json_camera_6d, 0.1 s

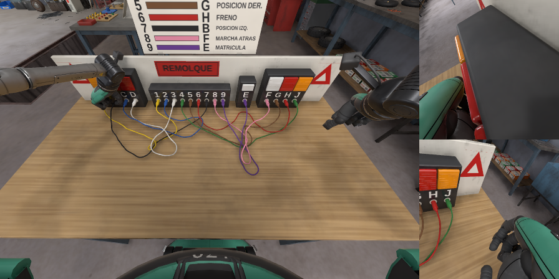R 349 -51 436, -17 44 88, 77 -51 39, 13, tips 17 27 106, 18 66 108, 6 43 74, -10 40 66, -22 39 59. L -404 -145 640, 2 44 90, 100 -1 -2, 1, tips 18 -35 106, 19 -56 108, 6 -45 62, -10 -44 55, -22 -42 51. Base. Head 0 46. Camera 451, 0 -61 -79
{"right": {"position": [0.349, -0.051, 0.436], "rotation": [-0.620, -0.744, 0.250, 0.767, -0.507, 0.393], "gripper": 0.013, "thumb": [0.017, 0.027, 0.106], "index": [0.018, 0.066, 0.108], "middle": [0.006, 0.043, 0.074], "ring": [-0.010, 0.040, 0.066], "little": [-0.022, 0.039, 0.059]}, "left": {"position": [-0.404, -0.145, 0.640], "rotation": [0.003, -0.897, 0.441, 1.000, -0.006, -0.019], "gripper": 0.001, "thumb": [0.018, -0.035, 0.106], "index": [0.019, -0.056, 0.108], "middle": [0.006, -0.045, 0.062], "ring": [-0.010, -0.044, 0.055], "little": [-0.022, -0.042, 0.051]}, "base": [0.000, 0.000, 0.000], "head": [0.000, 0.799]}

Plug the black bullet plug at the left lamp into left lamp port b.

{"right": {"position": [0.349, -0.051, 0.436], "rotation": [-0.620, -0.744, 0.250, 0.767, -0.507, 0.393], "gripper": 0.013, "thumb": [0.017, 0.027, 0.106], "index": [0.018, 0.066, 0.108], "middle": [0.006, 0.043, 0.074], "ring": [-0.010, 0.040, 0.065], "little": [-0.021, 0.039, 0.059]}, "left": {"position": [-0.404, -0.149, 0.642], "rotation": [0.005, -0.899, 0.439, 1.000, -0.004, -0.020], "gripper": 0.000, "thumb": [0.019, -0.045, 0.100], "index": [0.021, -0.046, 0.102], "middle": [0.006, -0.045, 0.063], "ring": [-0.011, -0.043, 0.056], "little": [-0.022, -0.041, 0.051]}, "base": [0.000, 0.000, 0.000], "head": [0.000, 0.798]}
